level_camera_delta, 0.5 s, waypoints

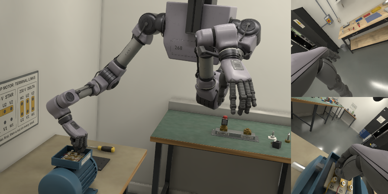R -253 668 1516, 0 100 0, 95 0 -31, 1, tips 15 39 124, 21 55 125, 5 55 125, -11 40 63, -27 37 57. L 271 284 1053, 0 100 0, -24 0 97, 96, tips 15 12 123, 26 -105 124, 5 -106 125, -16 -106 122, -40 -102 103. Base. Camera 883, 2 26 97, 100 -7 0

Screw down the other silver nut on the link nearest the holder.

R501500501500595500499t502517494i499489496m500491495r500501495l500501497 L500500500 B500500500
